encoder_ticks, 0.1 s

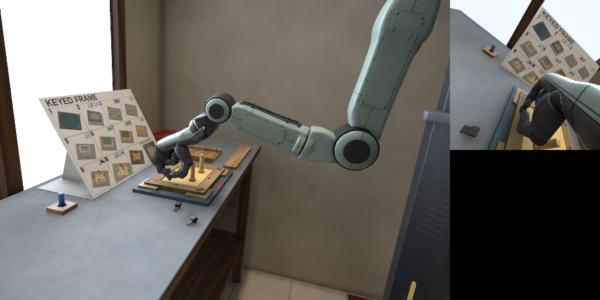R joints -47 3 105 -7 -65 8, 448 415 43, 9 3 -100, 76 64 8, 1, tips 22 40 128, 24 68 131, 8 53 76, -14 51 68. Torso joints 703. Base. Camera -340 678 374, 84 -47 -28, -47 -88 7
1508,2080,3237,1974,1307,2135,1,22,40,128,24,68,131,8,53,76,-14,51,68,703,0,0,2048

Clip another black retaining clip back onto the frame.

1519,2064,3243,1950,1313,2102,0,22,46,126,26,62,128,8,53,77,-14,51,68,703,0,0,2048
